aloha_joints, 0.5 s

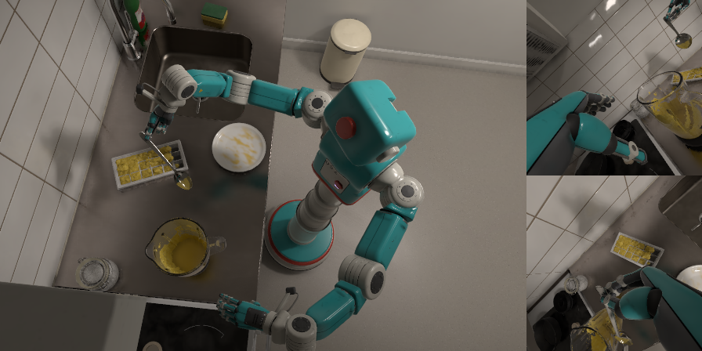R joints 76 61 -27 78 -115 94 -41, 426 -345 367, 85 42 -32, -5 -54 -84, 0, tips 11 27 82, 16 33 83, 5 34 83, -6 28 37, -14 27 34. L joints 86 24 -41 44 100 -71 -35, 486 88 333, 10 -51 -86, -60 65 -46, 63, tips 10 8 81, 14 -69 82, 3 -70 83, -8 -70 80, -19 -69 68. Torso joints 496. Camera 484 107 1153, -26 -24 -94, -77 63 5
[1.497, 0.421, -0.723, 0.763, 1.749, -1.237, -0.611, 1.00, 0.010, 0.008, 0.081, 0.014, -0.069, 0.082, 0.003, -0.070, 0.083, -0.008, -0.070, 0.080, -0.019, -0.069, 0.068, 1.328, 1.061, -0.468, 1.359, -2.014, 1.639, -0.724, 0.00, 0.011, 0.027, 0.082, 0.016, 0.033, 0.083, 0.005, 0.034, 0.083, -0.006, 0.028, 0.037, -0.014, 0.027, 0.034, 0.496]

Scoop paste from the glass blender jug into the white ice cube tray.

[1.496, 0.422, -0.724, 0.768, 1.749, -1.236, -0.608, 1.00, 0.010, 0.008, 0.081, 0.014, -0.069, 0.082, 0.003, -0.070, 0.083, -0.008, -0.070, 0.080, -0.019, -0.069, 0.068, 1.618, 0.732, -0.644, 1.143, -2.224, 1.685, -0.648, 0.00, 0.019, 0.052, 0.066, 0.012, 0.021, 0.076, 0.002, 0.018, 0.072, -0.006, 0.028, 0.037, -0.014, 0.027, 0.034, 0.496]
